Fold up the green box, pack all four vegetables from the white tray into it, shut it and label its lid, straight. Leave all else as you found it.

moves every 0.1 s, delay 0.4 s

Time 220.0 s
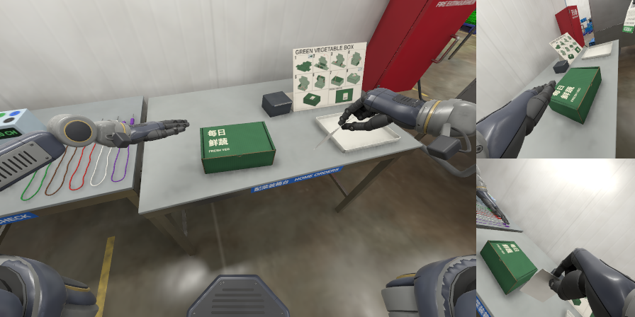C550 R567571337472587541451450571000t515543623i516553625m506545563r490543556l478542551e625558228 L447603346532595505453520414029t555396574i526358599m504346602r482355597l460377585e373557260 E500550

hold
Rt503509497
hold
hold
hold
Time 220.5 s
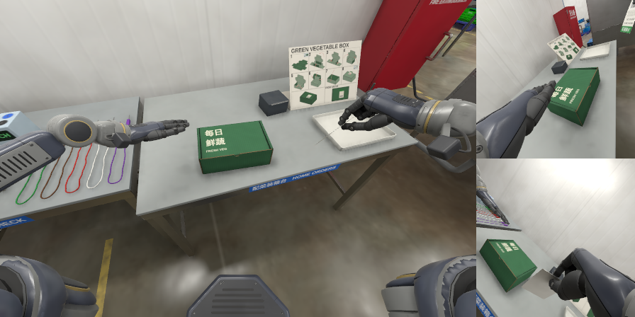C550 R566571337472587541451450571000t515543623i516553625m506545563r490543556l478542551e625558228 L447603346532595504453520414029t555396574i526358599m504346602r482355597l460377585e372557258 E500550

Re500516507
Re500531511
Re499536512
Re497536515
R500499499e495535516
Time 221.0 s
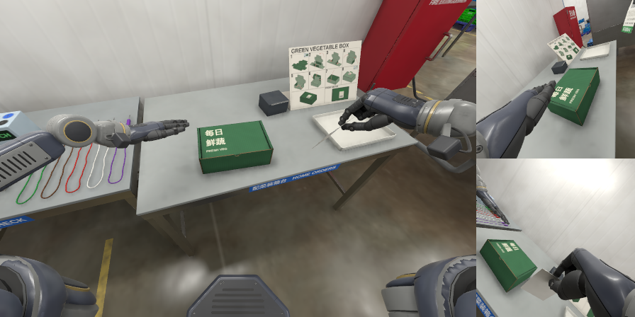C550 R566571337472587541451450571000t516543623i516553625m506545563r490543556l478542551e625558229 L447603346532595505453520414029t555396574i526358599m504346602r482355597l460377585e372557258 E500550

Re492534519
R495502501501501500500e491532519 L500499500500501501500
R479509510504504501500e492524518 L501500505500505503500
R465515518507507503500e493516517 L502500511499508506500
R459517520509508503500 L503500513498509507500
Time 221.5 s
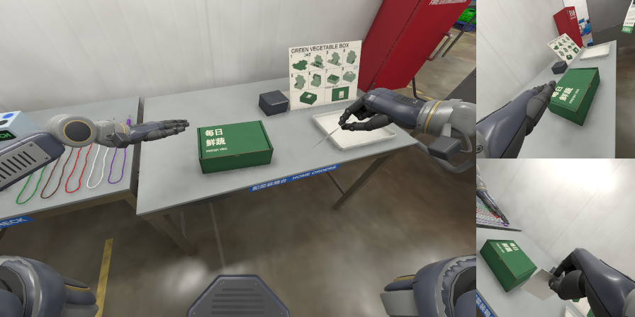C550 R566571337472587541451450571000t516543623i516553625m506545563r490543556l478542551e624576236 L447603346532595505453520414029t555396574i526358599m504346602r482355597l460377585e372557258 E500550

R458517520509508504500 L503500512499509507500
R457517519509507504500 L503500512499509507500
R458517519510507504500 L503500512499509507500
R458516520510508504500 L503500511499510506500
R459517521509509503500 L503500511499510506500
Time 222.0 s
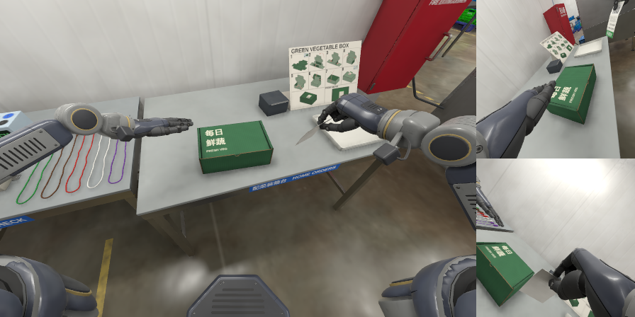C550 R554576344473582551459442571000t516543623i516553625m506545563r490543556l478542551e619589246 L447603350525597500443515419029t555396574i526358599m504346602r482355597l460377585e374556266 E500550

R459518521509509503500 L503500512499509507500
R460517520509508503500 L503500511499509507500e513492522
R460517520509508503500 L503499511499509507500
R461518520510508503500 L503499511499509507500i500499498
R462520519509508503500e454516501 L503500511499509507500
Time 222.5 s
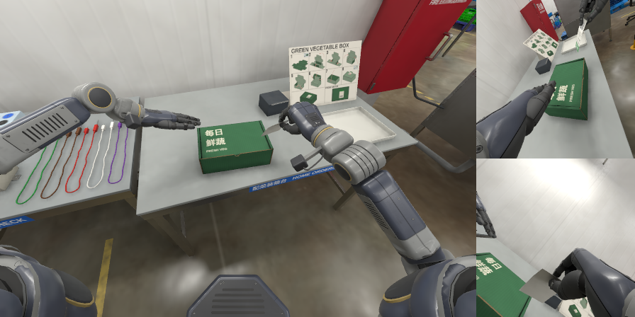C550 R533584355475571566472429565000t516543623i516553625m506545563r490543556l478542551e599612261 L448604356514599495429506430029t555396574i526358599m504346602r482355597l460377585e380555278 E500550

R467521517508507503500e466509503 L503501511499509507500i500498497
R477523511506505502500e477506498 L504500511499509507500
R488524506504503501500 L505500511499509507500
R496522502 L504500511499509507500i501497497
R500520500 L504500511499509507500
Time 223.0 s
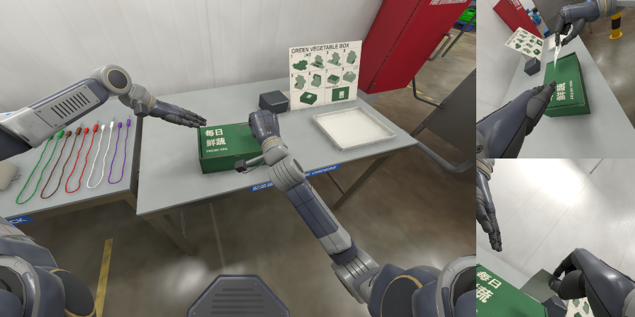C550 R509595369482557580487418555000t516543623i516553625m506545563r490543556l478542551e570627264 L450604363498600491417493444029t555396574i526359600m504346602r482355597l460377585e388552289 E500550

R502519499 L504500511499509507500i501497497
R502517499 L503500510500508506500i500498497
R501510499 L502500505500505503500
R500502499
Li500499498
